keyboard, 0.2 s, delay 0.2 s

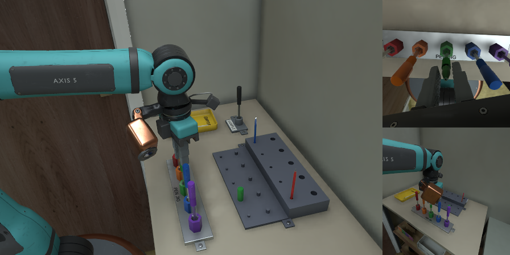R -60 464 570, -1 100 0, 47 0 -89, 19. Camera 597, -4 56 83, 100 8 0

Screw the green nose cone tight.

> q24
